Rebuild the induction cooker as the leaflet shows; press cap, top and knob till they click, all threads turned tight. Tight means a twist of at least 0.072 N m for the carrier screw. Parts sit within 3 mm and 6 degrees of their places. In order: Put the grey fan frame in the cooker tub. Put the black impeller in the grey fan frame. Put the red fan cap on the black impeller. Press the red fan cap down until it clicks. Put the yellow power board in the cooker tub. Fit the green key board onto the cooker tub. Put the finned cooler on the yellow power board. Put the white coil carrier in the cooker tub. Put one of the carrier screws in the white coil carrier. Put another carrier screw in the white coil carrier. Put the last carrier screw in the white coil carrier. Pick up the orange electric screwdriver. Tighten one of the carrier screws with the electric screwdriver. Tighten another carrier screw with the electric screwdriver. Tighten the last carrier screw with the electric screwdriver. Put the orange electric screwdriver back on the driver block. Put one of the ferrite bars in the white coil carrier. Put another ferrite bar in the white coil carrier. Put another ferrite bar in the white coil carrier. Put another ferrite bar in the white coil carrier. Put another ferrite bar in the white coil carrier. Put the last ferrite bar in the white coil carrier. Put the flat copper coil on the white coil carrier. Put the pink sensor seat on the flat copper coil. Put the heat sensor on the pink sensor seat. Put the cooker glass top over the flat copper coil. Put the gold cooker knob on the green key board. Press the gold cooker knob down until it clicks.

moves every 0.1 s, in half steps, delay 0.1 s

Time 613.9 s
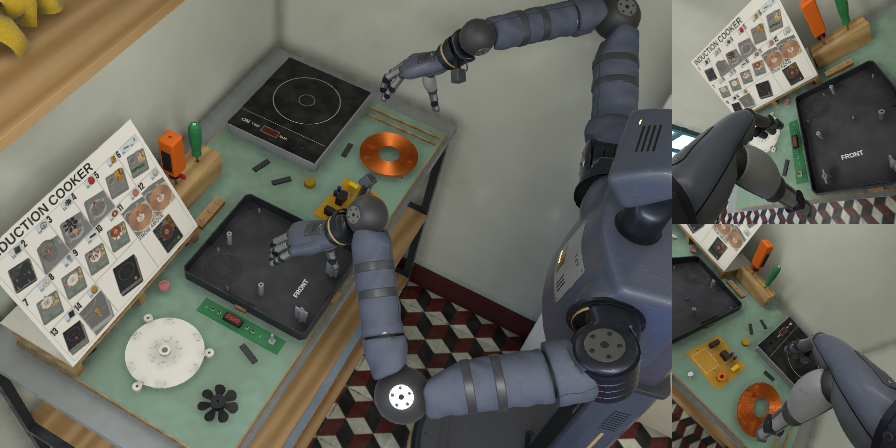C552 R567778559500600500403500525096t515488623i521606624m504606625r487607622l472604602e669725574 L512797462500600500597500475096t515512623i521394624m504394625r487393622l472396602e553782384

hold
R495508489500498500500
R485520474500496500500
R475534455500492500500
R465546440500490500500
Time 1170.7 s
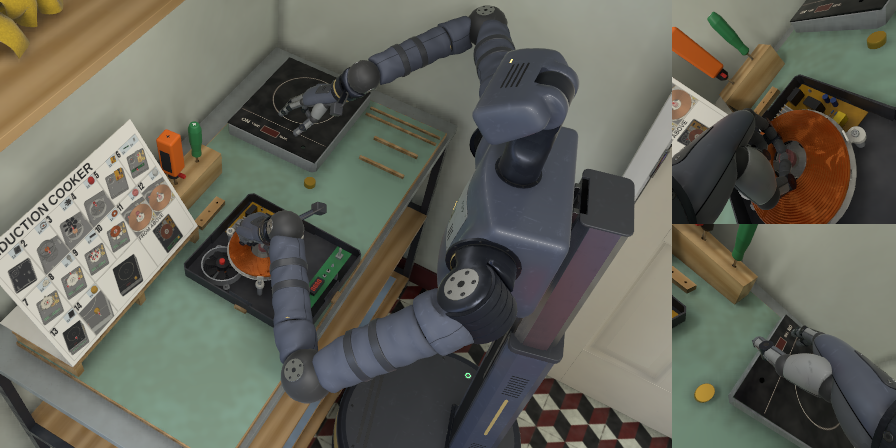C552 R515821578499600500410499543043t573579592i526636605m505638615r484599622l468570604e610756600 L488840498500600500561500421003t517466606i518442608m506455563r490458556l478458550e513797398

Rt493510492i500505495m500504496r500516490l494525489
Rt497499504i501498501m500484511r501496502l500507495
Rt494491512i502490509m500433519r503461518l503489508
Rt484486516i502477517m501399485r506415501l510451510
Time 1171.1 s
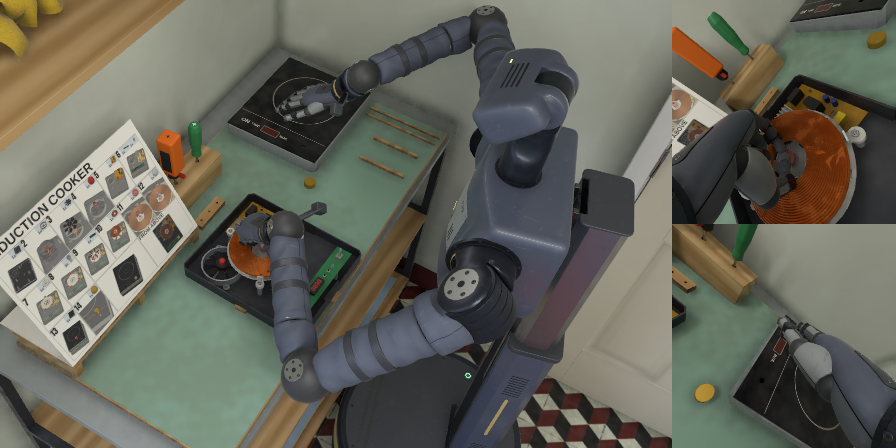C552 R515821578499600500410499543024t561599578i527639602m504637616r483634607l459615593e610756600 L488840498500600501561500421003t517466606i518442608m506455563r490458556l478458550e513797398

Rt476483513i502474517m501416449r506409458l518424482
Rt478487507m501463442r504444443l515441455
Rt489493502i500492504r501487457l511477455
Rt496497499i500497501
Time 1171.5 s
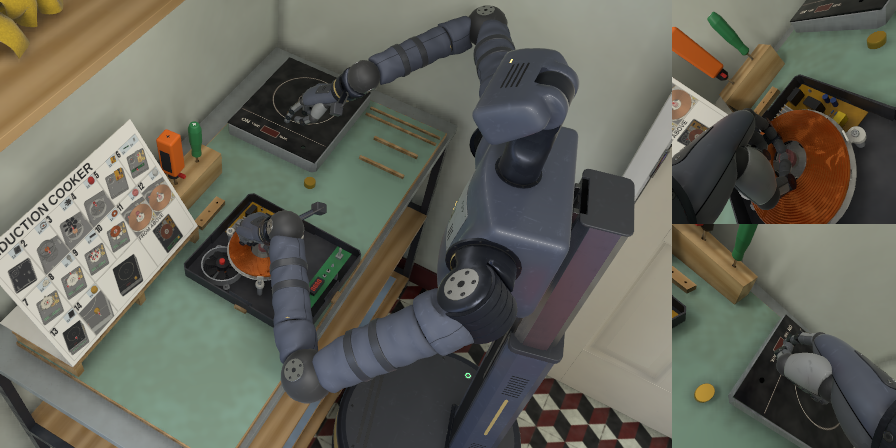C552 R515821578499600500410499543000t534581594i529612620m505540570r490536569l477536567e610756600 L488840498500600500561500421003t517466606i518442608m506455563r490458556l478458550e513797398

Rt500497500m500500497r500501494l500501493
R496504504t500498501l500500498 Lt501497499i501504498r500499500
R486518516 Lt500499500i500501500r500499500
R474536529500502500500r500500499 Lt500501500i500499500r500501500
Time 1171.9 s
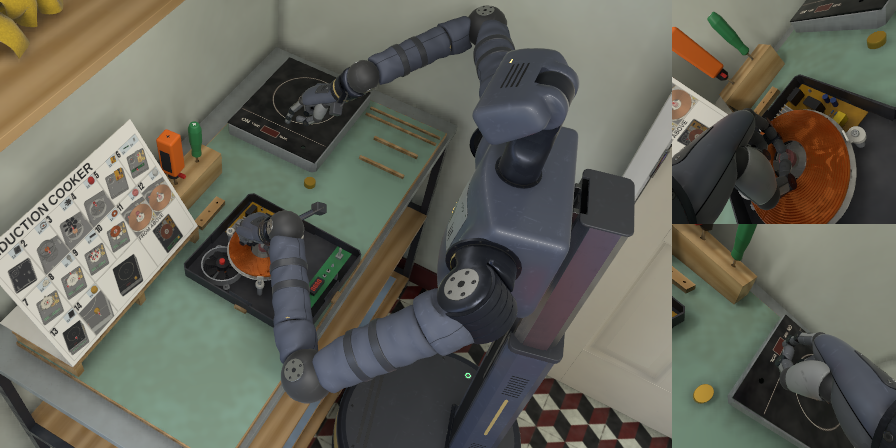C552 R514822579499600500410499543000t533578594i529610621m505540564r490538559l478537555e610756600 L488840498500600500561500421003t518467607i518442608m506455563r490457556l478458550e513797398

R462552546500504500500 L500504500t500503500i500497500r500501500
R458560549498506500500 Lt500504500i500496500
R467552538
R481538522 L500496498i499497501
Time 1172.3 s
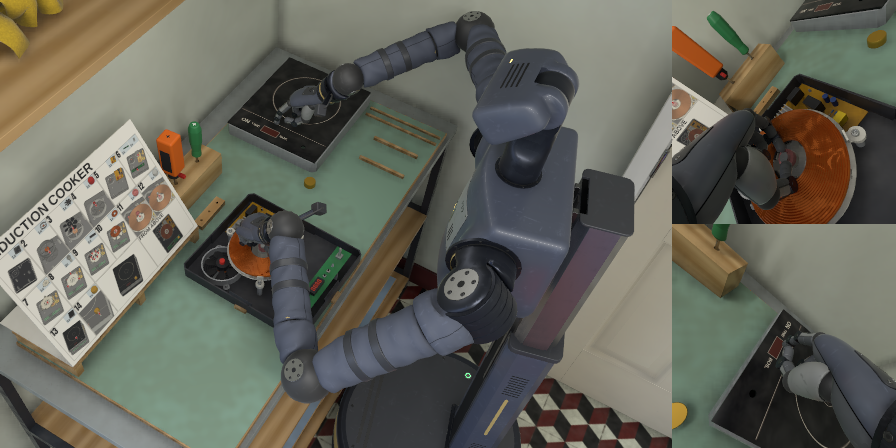C552 R507832588500600499411500545000t533578595i529610621m505540564r490538559l478537554e604760599 L488840498501600500561500421007t518469606i519440607m506455563r490458556l478458550e513797398

R493518509 L500478496500498500500t500502500i499497501
L499458488500494500500t500501500i499497501m500500501l500500501
L498444468500484500500t500499500m500501505r500501504l500501503
L494442447500476500500m500501506
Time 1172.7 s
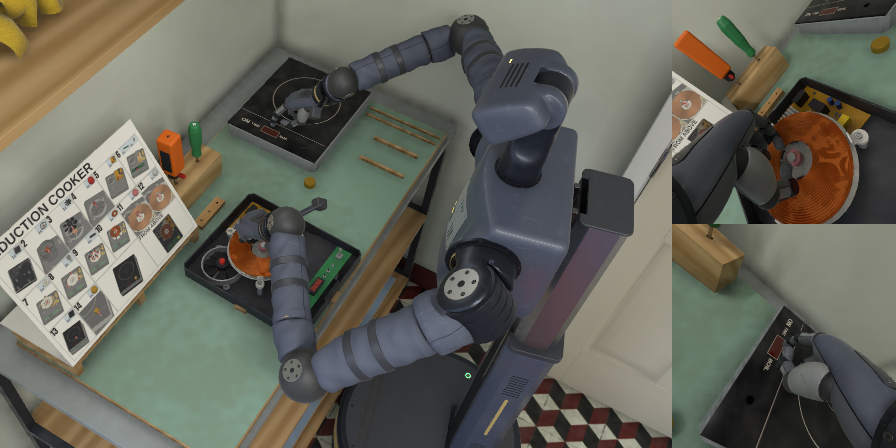C552 R505836590500600500411500545000t533578595i529610621m505540564r490538559l478537554e601762599 L488834496501600500563500423010t518471606i518437608m506455563r490458556l478458551e513796398

R500500500 L493446437498470500500i500500499m500500506r500501507l501502505
L493458439498472500500t500499500m500500506l500501503
L495478455498478500500m500501505r500500504l501502503e501490472
L497496473498486500500m500500502r500500502l501501503e502494482
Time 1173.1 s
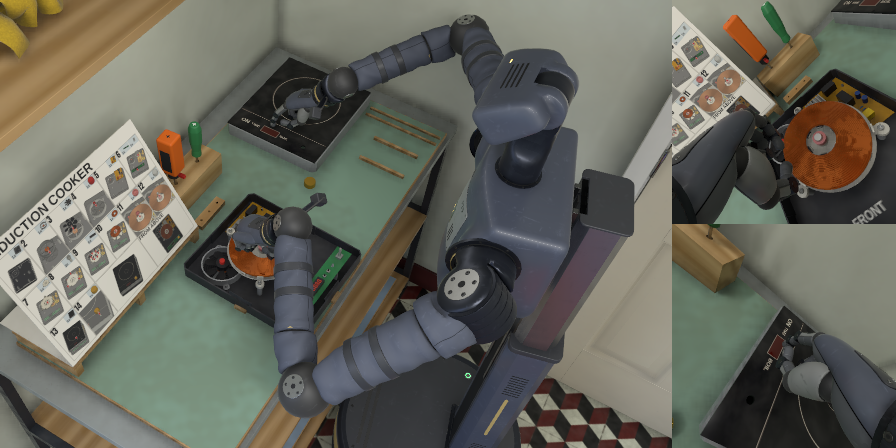C552 R505836590500600500411500546000t533578595i529610621m505540564r490538559l478537554e601762599 L486824483500600500578500437008t518470606i518436607m506456572r490460563l478460556e512793390

L499502490m500500502r500500502e501498494
Le500500498
Ll500500501
hold
R502500502
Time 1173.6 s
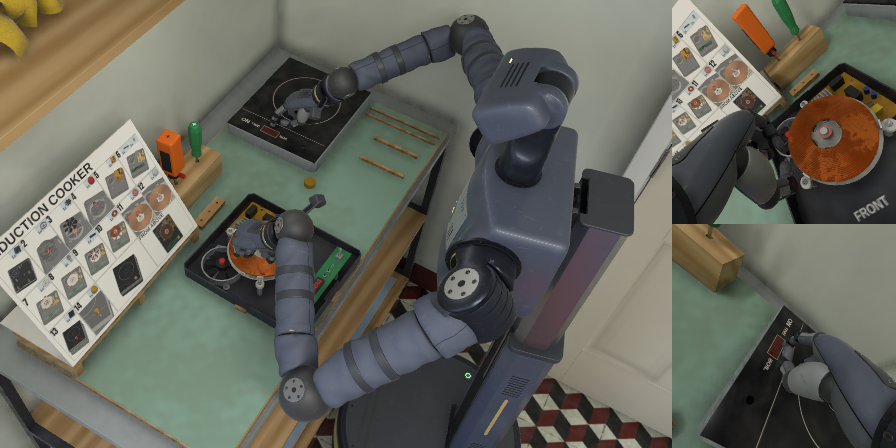C552 R505836590500600500411500546000t533578595i529610621m505540564r490538559l478537554e601762599 L486824481500600500580499440008t518469606i518436607m506456574r490460566l479461559e513793388

R507508509
R512516516
R514518518
R512516516
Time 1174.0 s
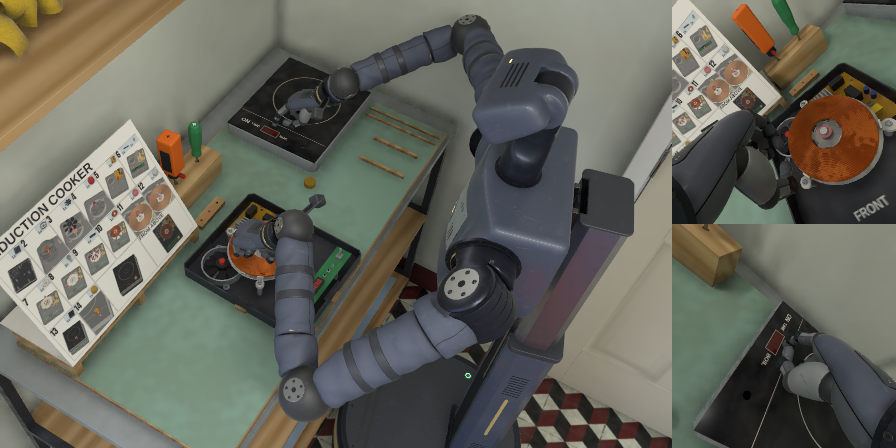C552 R507838592500600500411500546000t533578595i529610621m505540564r490538559l478537554e602762599 L486824481500600499580499440008t518469606i518436607m506456574r490460566l479461559e513793388

R509516509
R504516502
R502516500
R502514502
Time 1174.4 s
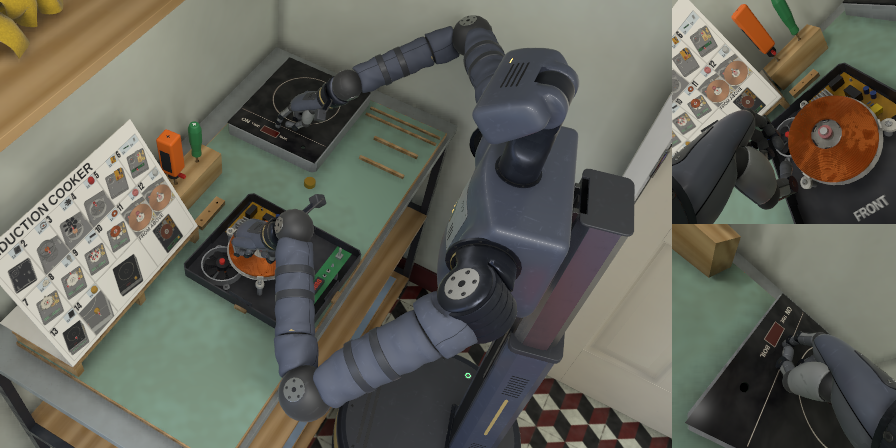C552 R508841594500600500411500546000t533578595i529610621m505540564r490538559l478537554e603762599 L486824481500600499580499440008t518469606i518436607m506456574r490460566l479461559e513793388

R502518502i500499501
R502522502
hold
Ri499498501
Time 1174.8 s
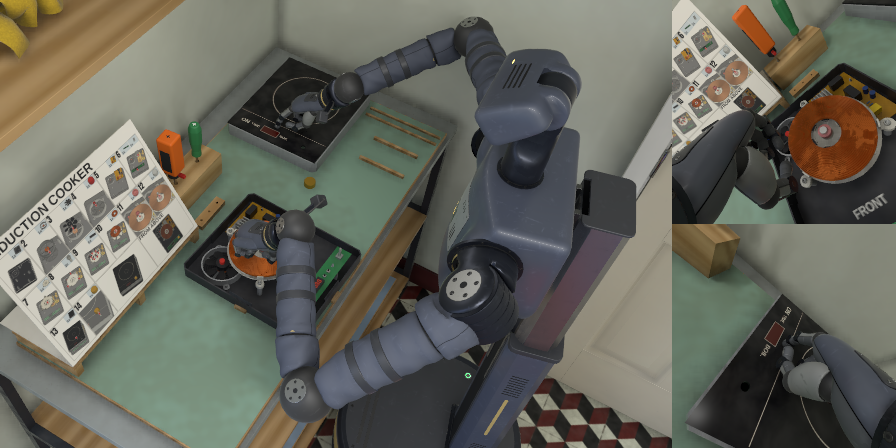C552 R508842594497600500411497545000t533578595i530612621m505540564r490538559l478537554e604763599 L487824481500600500580500440008t518469606i518436607m506456574r490460566l479461559e513793388

hold
Ri499497501
hold
Ri499496502
R500518502
R496518498
R493518493i499496502
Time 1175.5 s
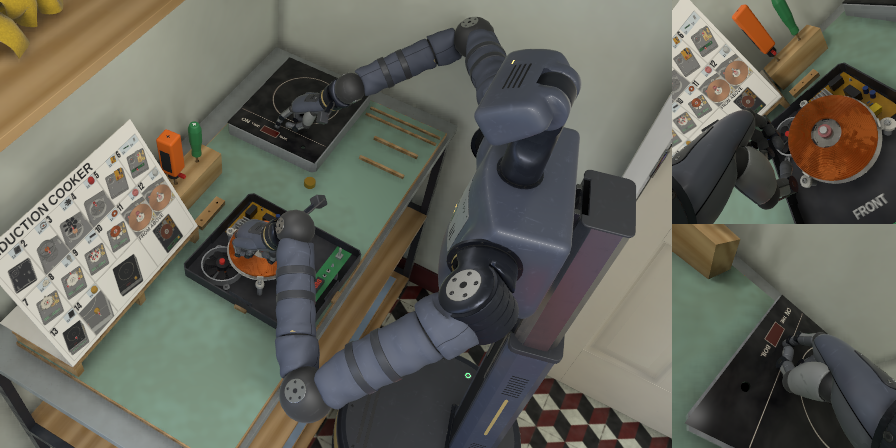C552 R508842594496600501411496545000t533578595i529611621m505540564r490538559l478537554e604763599 L487824481500600500580500440008t518469606i518436607m506456574r490460566l479461559e513793388

R491520489
R491520487i501497501
R492520485i502498500
R492520485i502498500
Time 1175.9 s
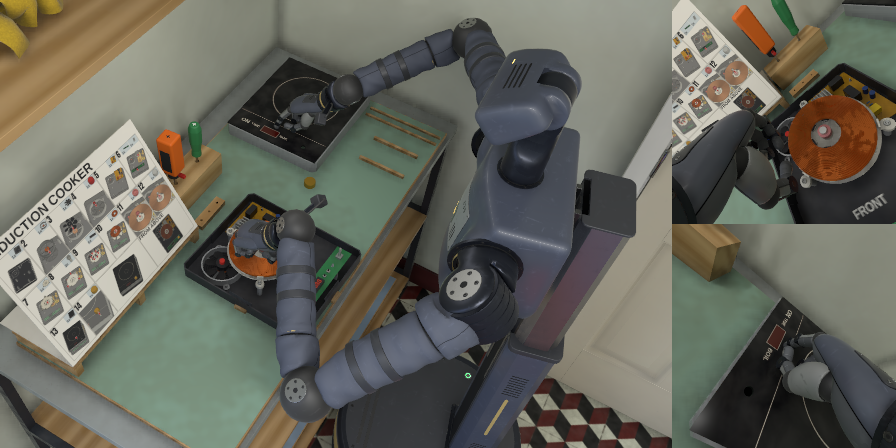C552 R507842593496600501411496546000t533578595i525610622m505540564r490538559l478537554e603764598 L487824481500600500580500440008t518469606i518436607m506456574r490460566l479461559e513793388

Ri503496501
hold
R499518494i503494502 L498502502
Ri504494503
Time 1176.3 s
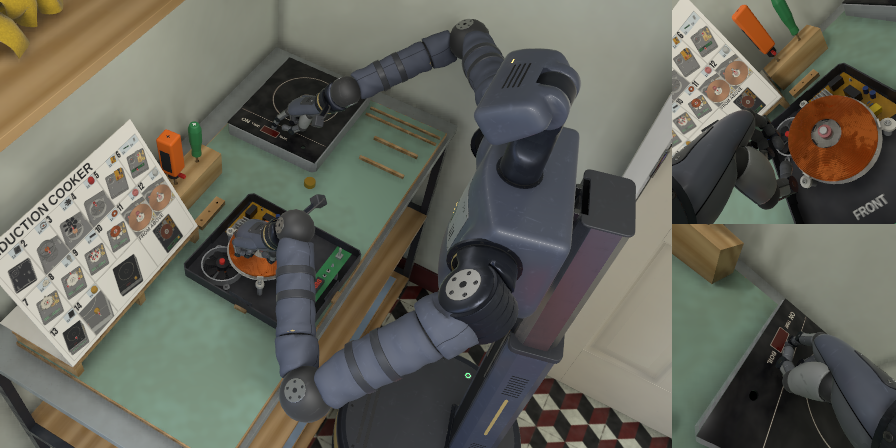C552 R506843591496600501412496546000t533578595i525612620m505540564r490538559l478537554e601764598 L487824481500600500580500440008t518469606i518436607m506456574r490460566l479461559e513793388

R499514494
R499504494i505493503
R499494492
R497484492i505493502e492488501
R499476494i504494501e496482504
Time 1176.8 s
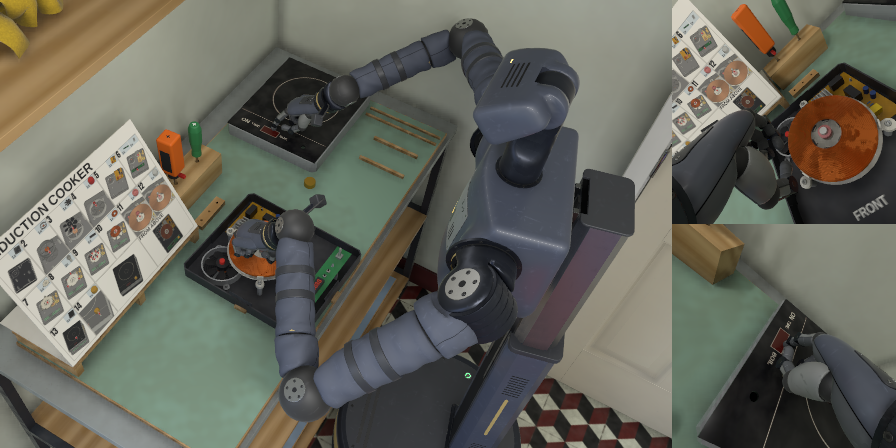C552 R505842591498600500411498546000t533578595i528610622m505540564r490538559l478537554e601764598 L486824481500600499580499440008t518469606i518436607m506456574r490460566l479461559e513793388

R498472496i501499500e500488502
R500476496500500498500i498504499e502496500
R500486498i497505499e500496500
hold
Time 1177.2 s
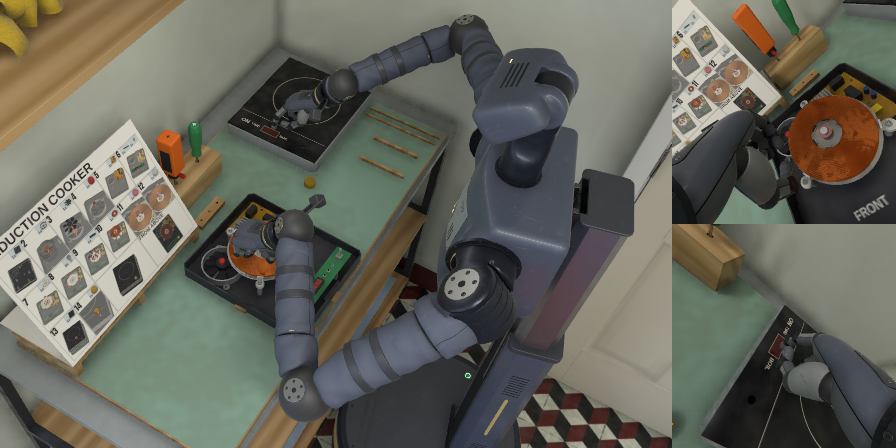C552 R505837590499600500411499546000t533578595i531606623m505540564r490538559l478537554e601762599 L486824481500600500580499440008t518469606i518436607m506456574r490460566l479461559e513793388

hold
hold
R507498511498506500500
R515496524496516498500
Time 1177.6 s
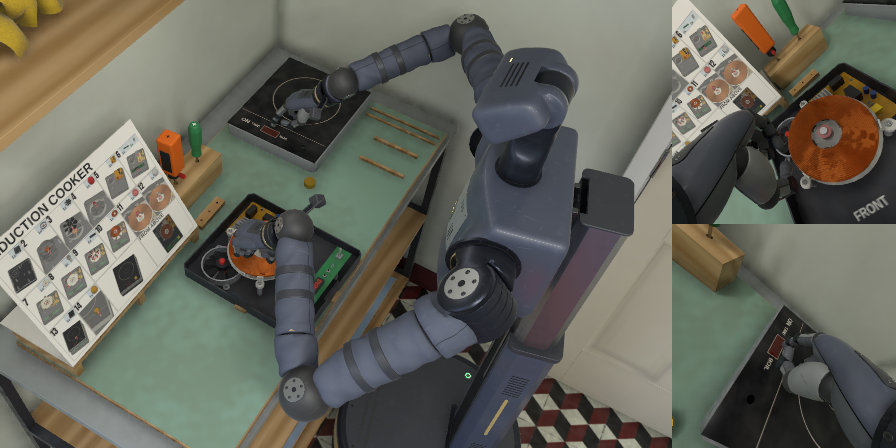C552 R505836590500600500411500546000t533578595i529609622m505540564r490538559l478537554e601761599 L486824481500600499580499440008t518469606i518436607m506456574r490460566l479461559e513793388

R526496537495524495500
R531494544493530495500
R535492548493534495500
R535494548493534495500
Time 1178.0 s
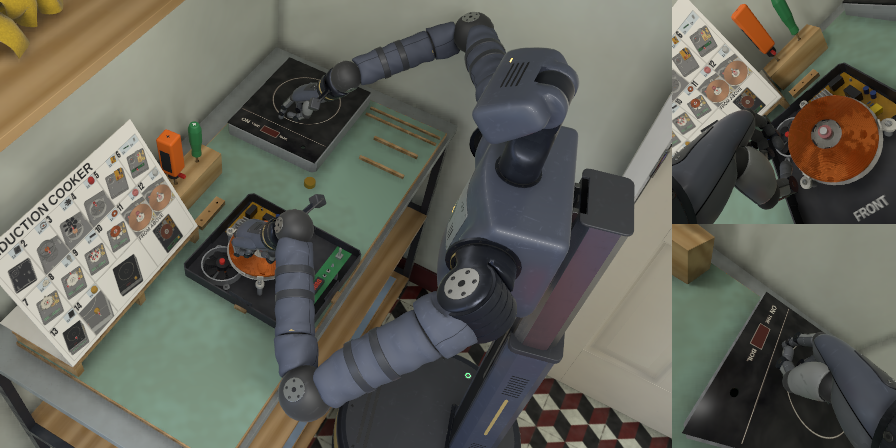C552 R510835597502600496420504559000t533578595i529609622m505540564r490538559l478537554e604760599 L486824481500600499580499440008t518469606i518436607m506456574r490460566l479461559e513793388

R534494550493534493500
R534492550491534493500
R534492550491534495500
R536494551493534495500
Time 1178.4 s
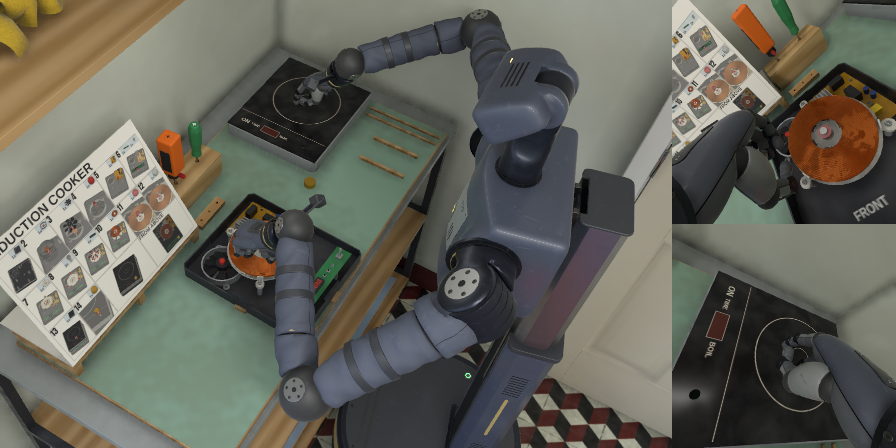C552 R517834606504599490435510575000t533578595i529609622m505540564r490538559l478537554e608758599 L486824481500600500580499440008t518469606i518436607m506456574r490460566l479461559e513793388

R537494549493534493500
R536492551491534493500
R534492550491534495500
R536494551493534495500
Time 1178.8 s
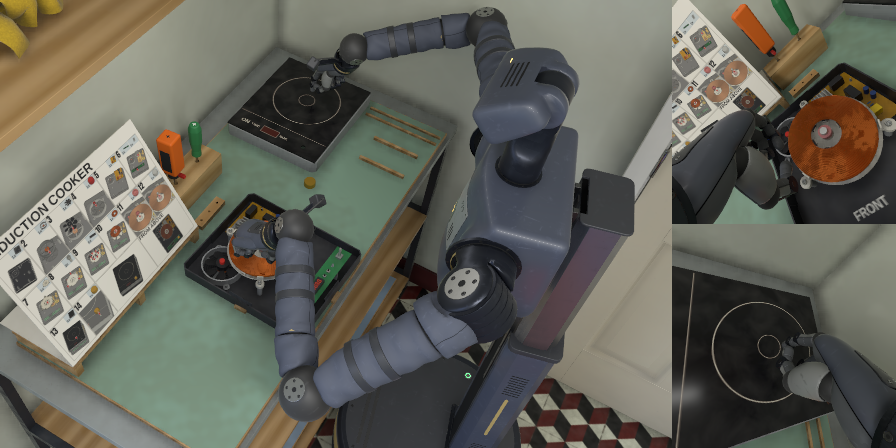C552 R525832618505598481459519589000t533578595i529609622m505540564r490538559l478537554e611756600 L486824481500600499580499440008t518469606i518436607m506456574r490460566l479461559e513793388

R536494551493534493500
R538496553493532493500
R540502553495524495500
R542510553496514498500
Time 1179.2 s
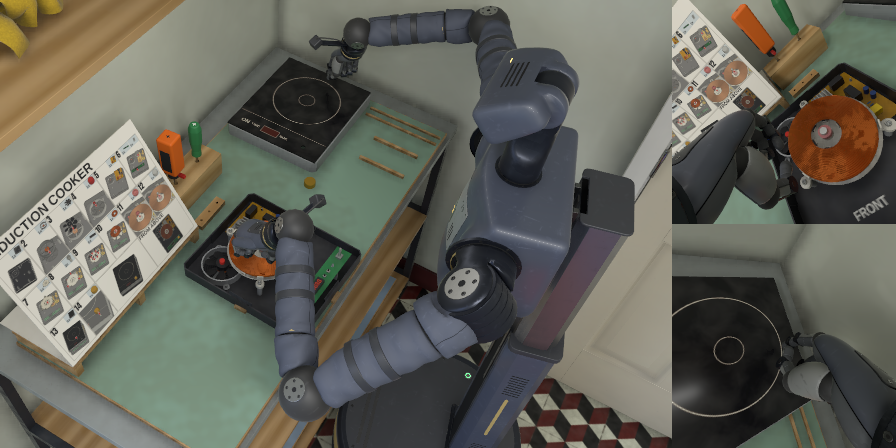C552 R533831628503597474484526595000t533578595i529609622m505540564r490538559l478537554e612756600 L486824481500600499580499440008t518469606i518436607m506456574r490460566l479461559e513793388

R535514546
R526512533500502500500
R514508518
hold
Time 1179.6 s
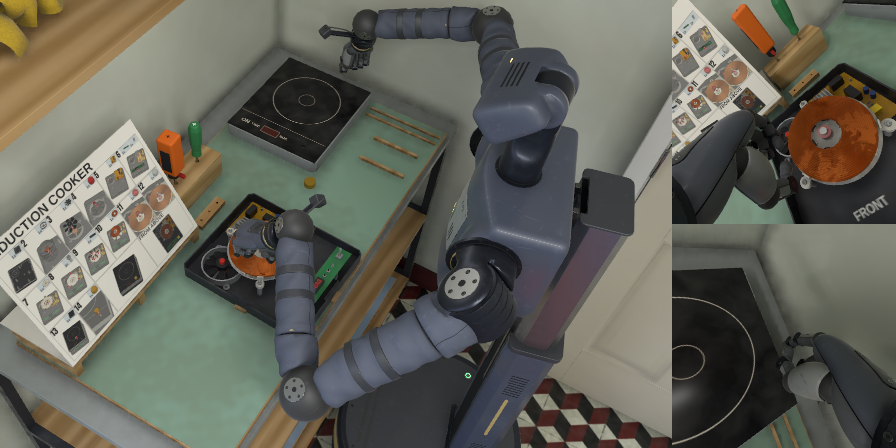C552 R540833638502596472490528596000t533578595i529609622m505540564r490538559l478537554e614755599 L486824481500600499580499440008t518469606i518436607m506456574r490460566l479461559e513793388

hold
hold
hold
hold
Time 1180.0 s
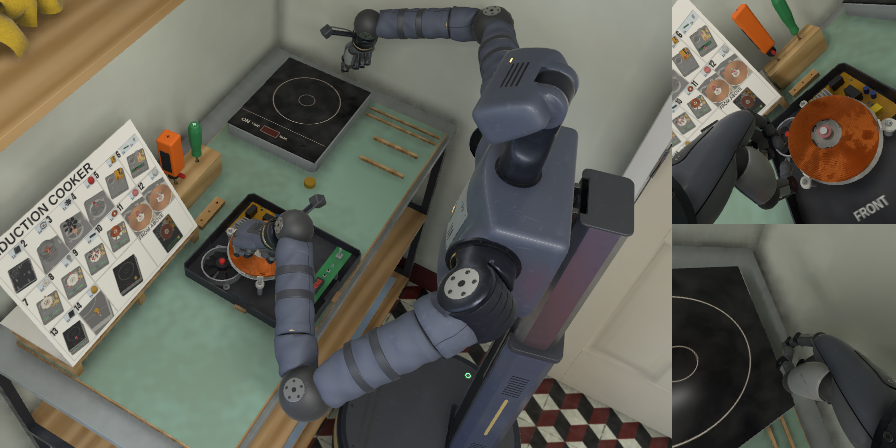C552 R541834639502596472490528596000t533578595i529609622m505540564r490538559l478537554e614755599 L486824481500600499580499440008t518469606i518436607m506456574r490460566l479461559e513793388

R500516500
R500532498
R496536496
R493528491
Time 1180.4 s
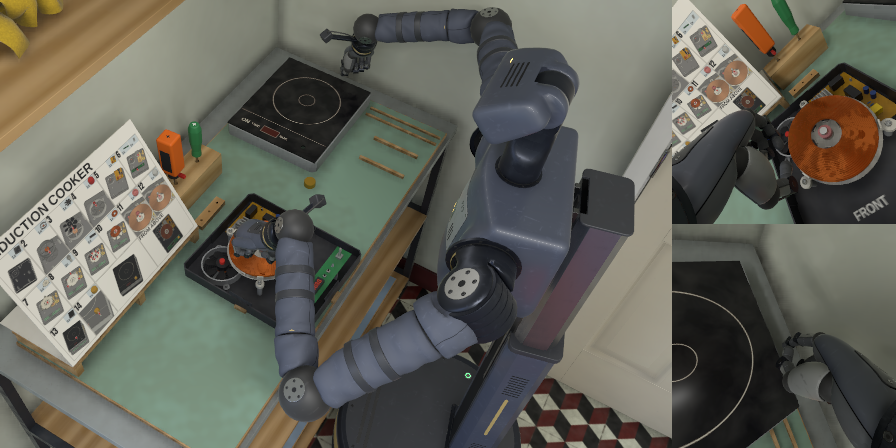C552 R541838638502596472490528596000t533578595i529609622m505540564r490538559l478537554e613756599 L486824481500600499580499440008t518469606i518436607m506456574r490460566l479461559e513793388

R488516484e484500502
R482506478e488498501
R478498477
R477498473i502499500
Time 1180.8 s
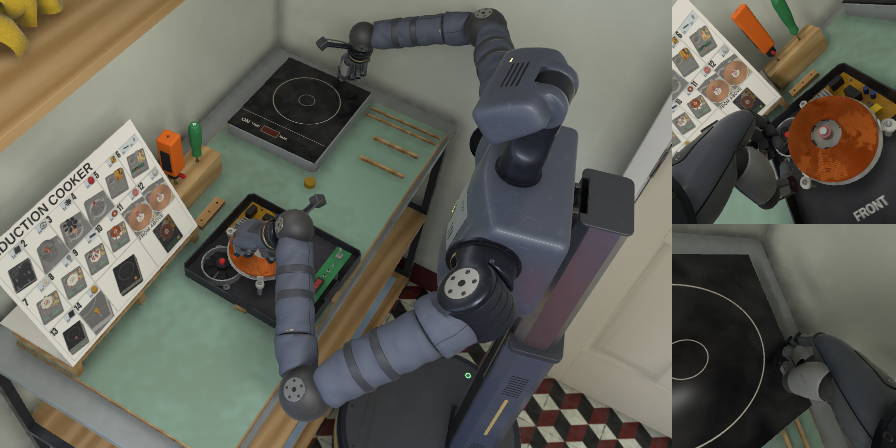C552 R538841636502596473491527596000t533578595i527613621m505540564r490538559l478537554e610757599 L486824481500600499580499440008t518469606i518436607m506456574r490460566l479461559e513793388

R473498471
R471498468
R473498469i503494502
R473498469i504493503
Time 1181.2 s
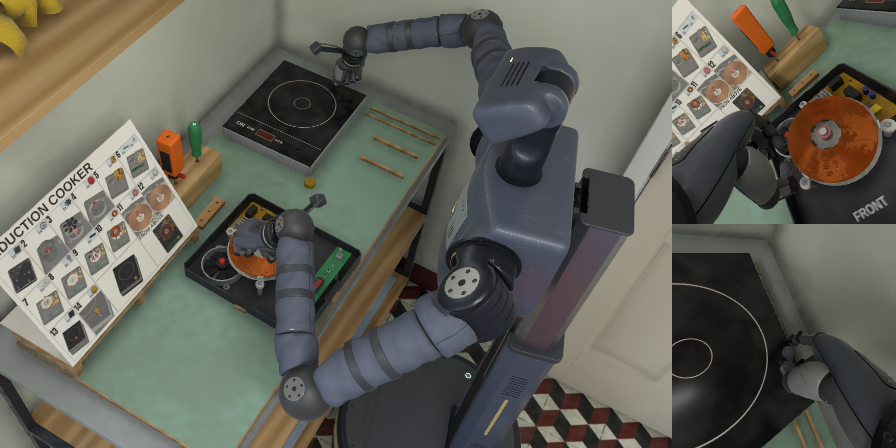C552 R535841632502596473492527596000t533578595i526616619m505540564r490538559l478537554e608758599 L486824482500600499580499440008t518469606i518436607m506456574r490460566l479461559e513793388

R473496471i504492503
R473496471i504492503
R471498468i505490503
R473498469i504490503
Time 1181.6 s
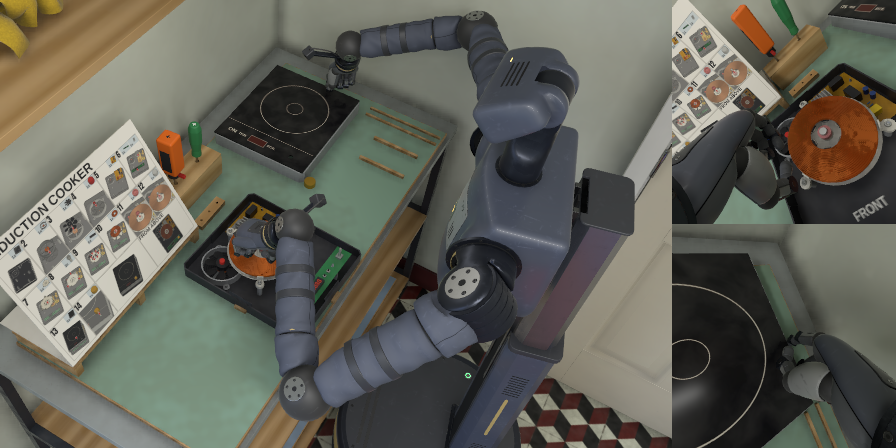C552 R530841626502596473492527596000t533578595i527613620m505540564r490538559l478537554e606759599 L486824482500600499580499440008t518469606i518436607m506456574r490460566l479461559e513793388

R473496469i504491503
R473496471i503491503
R475498471
R479498473
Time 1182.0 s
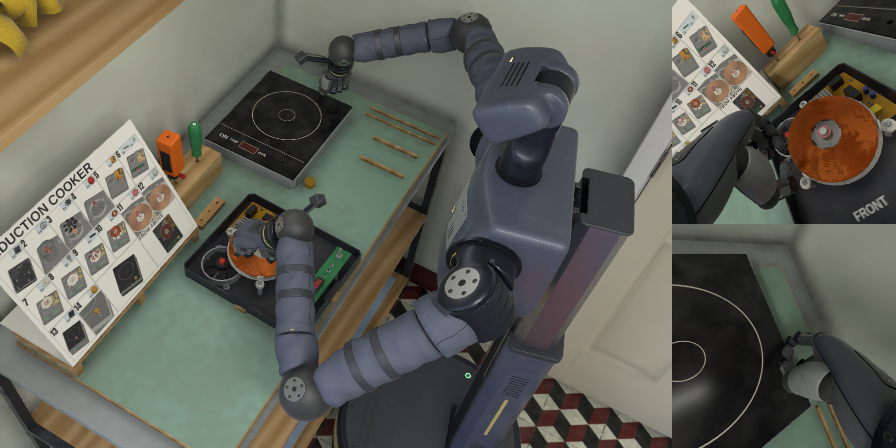C552 R525841621502596473492527596000t533578595i529609622m505540564r490538559l478537554e603760599 L486824482500600499580499440008t518469606i518436607m506456574r490460566l479461559e513793388

R484498480
Ri502494502
Ri502495502
hold
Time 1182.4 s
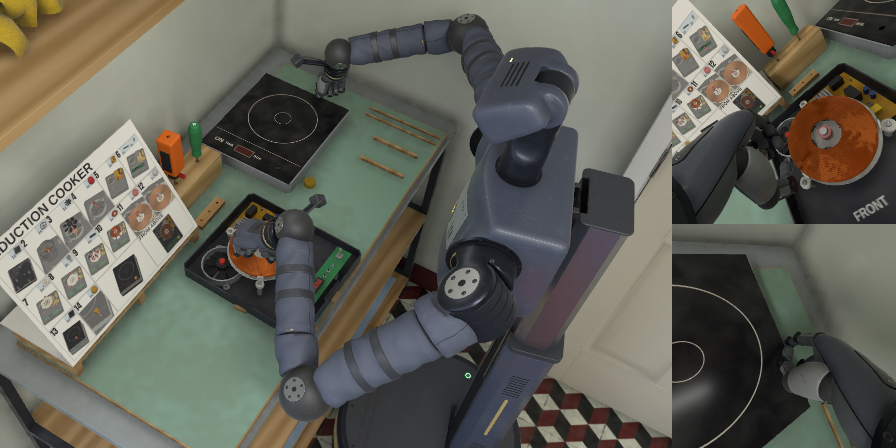C552 R523841618502596473492527596000t533578595i530608622m505540564r490538559l478537554e601761599 L486824481500600499580499440008t518469606i518436607m506456574r490460566l479461559e513793388

R496498496
R496494498i501497501
R500480502
R503466508
R505458513502490504500
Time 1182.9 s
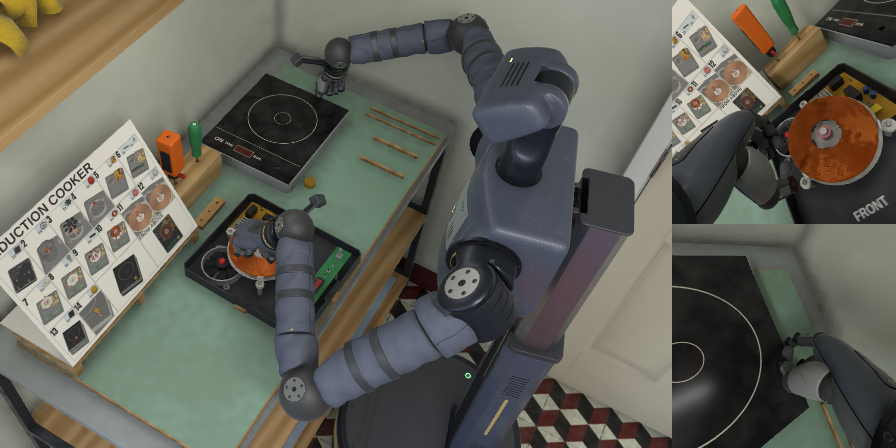C552 R523840619502596473491528596000t533578595i530608622m505540564r490538559l478537554e601761599 L486824481500600499580499440008t518469606i518436607m506456574r490460566l479461559e513793388

R504460515501480510500i499502499
R502474516500472514500i498504498
R500490516502468516500
R498498516502466516500i499502499
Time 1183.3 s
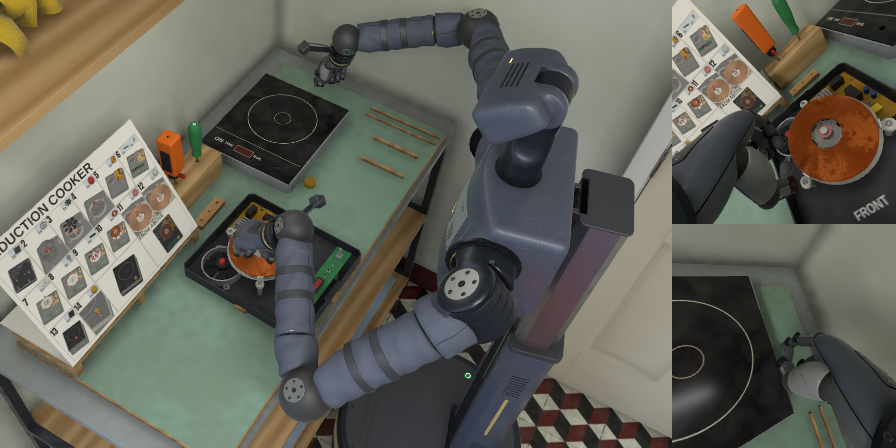C552 R524832622500596473477526594000t533578595i530607622m505540564r490538559l478537554e607757599 L486824481500600500580499440008t518469606i518436607m506456574r490460566l479461559e513793388

R498500518502466518500i500501500
R500500518502468518500
R500498518502468518500
R500498518502466518500
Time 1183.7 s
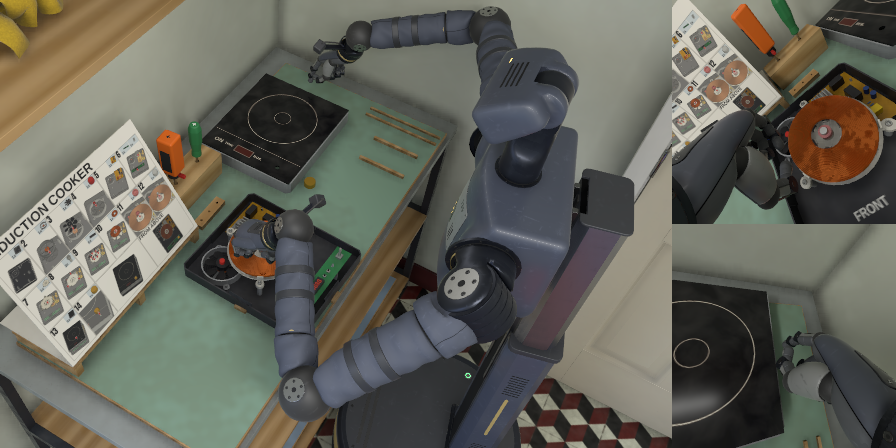C552 R523832625495596474455521587000t533578595i529610621m505540564r490538559l478537554e613756599 L486824481500600500580499440008t518469606i518436607m506456574r490460566l479461559e513793388

R500500516500466518500
R500500518502466518500
R498500518502466518500
R498500518502466516500
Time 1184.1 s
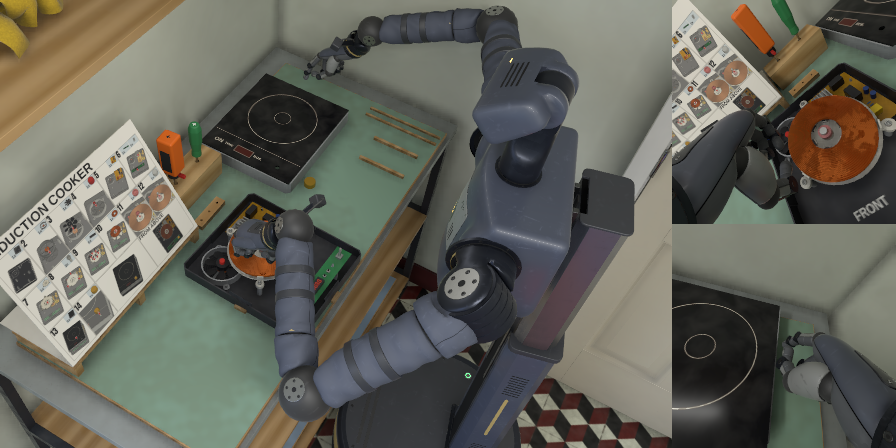C552 R523832629488595473430512570000t533578595i529610621m505540564r490538559l478537554e616755599 L486824481500600500580499440008t518469606i518436607m506456574r490460566l479461559e513793388

R498500516502468516500
R499500512502474514500
R499498510501482510500
R500498504501490506500
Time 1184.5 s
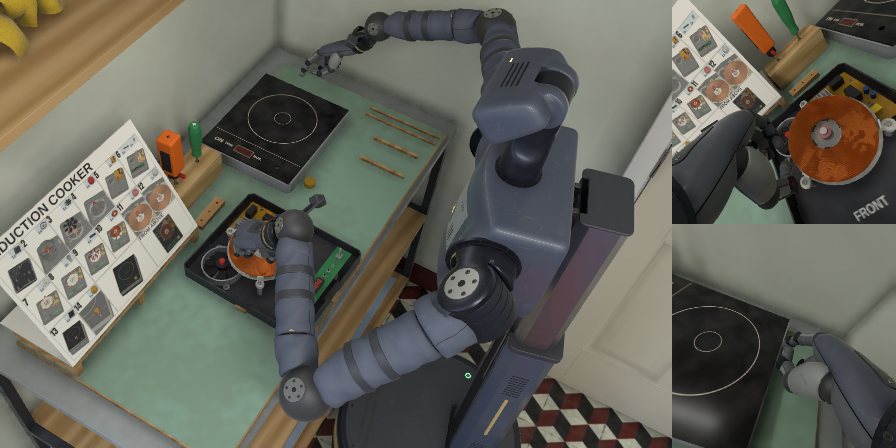C552 R522832632484594471415502553000t533578595i529610621m505540564r490538559l478537554e616757599 L486824481500600499580499440008t518469606i518436607m506456574r490460566l479461559e513793388

hold
hold
hold
hold
Rt500493508i498500501
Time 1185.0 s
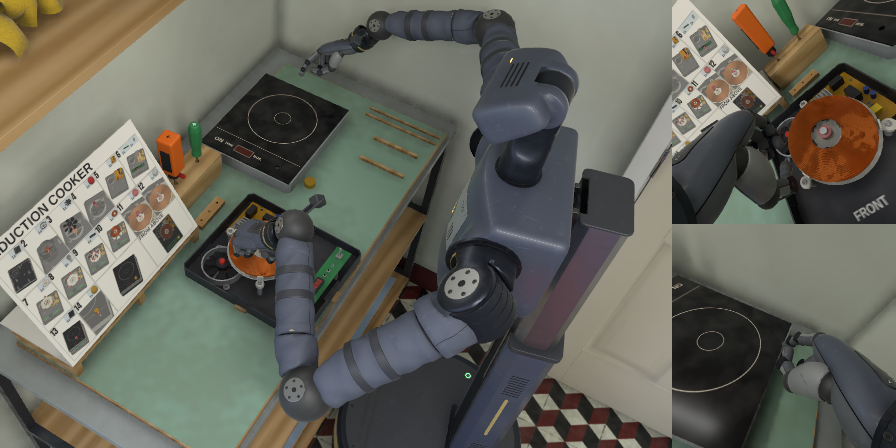C552 R522832633482594471413499549000t533578595i529610621m505540564r490538559l478537554e615757599 L486824481500600499580499440008t518469606i518436607m506456574r490460566l479461559e513793388

Rt497473523i494499501m501501503r500500501l500501500
Rt490439531i490497502m501501505r500500502l501501501
Rt486425520i491496502m501503508r500501505l501500502
Rt486441505i493497501m500502506l501501504
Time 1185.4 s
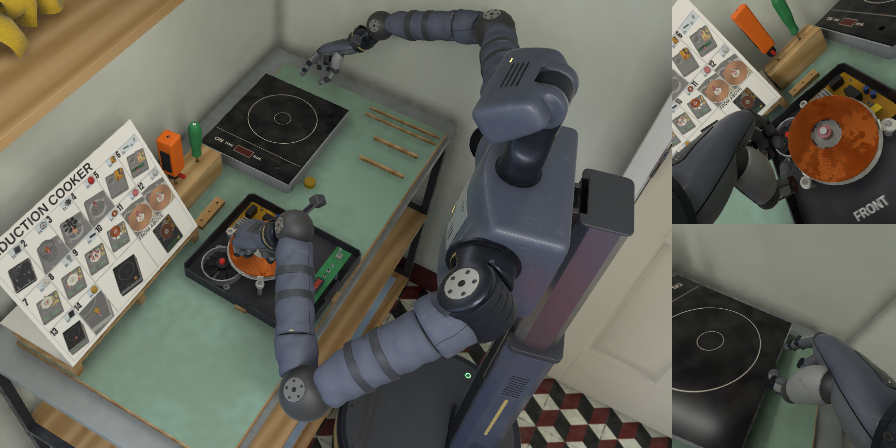C552 R522832633483594471413499549009t530550619i523609623m506541567r490538560l478538555e615757599 L486824481500600499580499440008t518469606i518436607m506456574r490460566l479461559e513793388

Rt491466496m500502505
Ri498499500
Rt498494498r500501501
Rr500501501l500501501
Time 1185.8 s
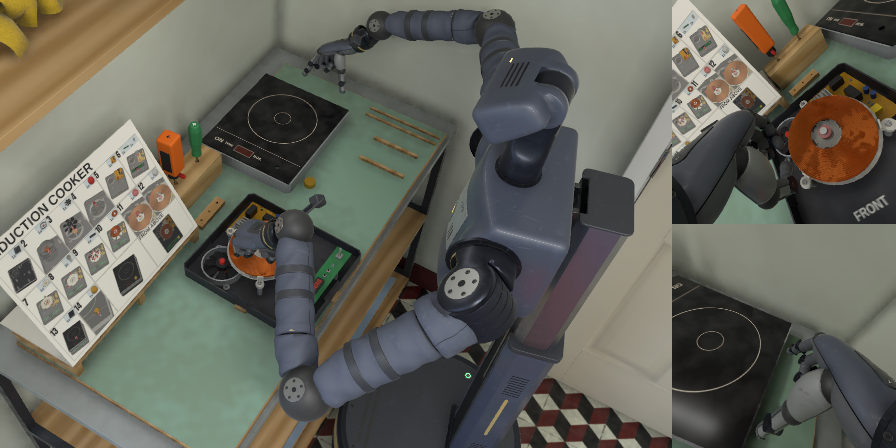C552 R522832633483594471413499549070t516489623i516605624m506543574r490539564l479539559e615757599 L486824481500600499580499440008t518469606i518436607m506456574r490460566l479461559e513793388

Rr500501501
Rr500501501
Rr500501501e504512498
hold
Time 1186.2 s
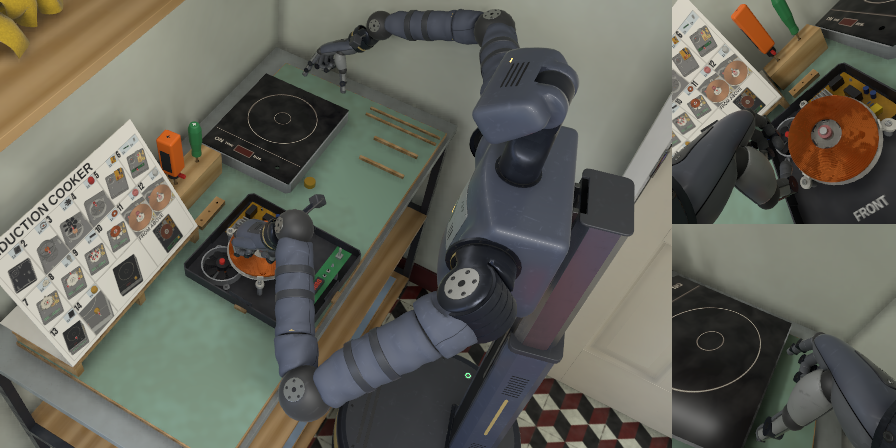C552 R522832633482594471413499549071t515488623i515605624m506543574r490540565l478539559e615757599 L486824481500600499580499440008t518469606i518436607m506456574r490460566l479461559e513793388

Re506520497
hold
Re504522496
Re507526495
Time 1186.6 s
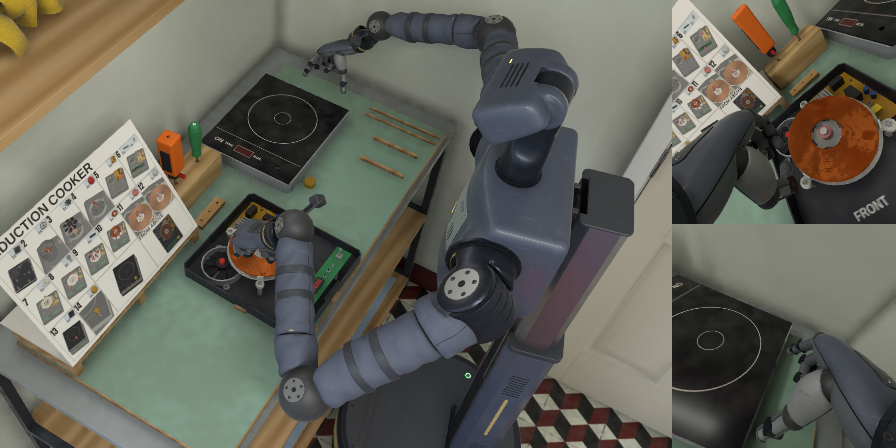C552 R522832633483594471413499549071t515488623i515605624m506543574r490540566l478539560e617761599 L486824481500600499580499440008t518469606i518436607m506456574r490460566l479461559e513793388

hold
Re505524495
Re505532493
Re503534492
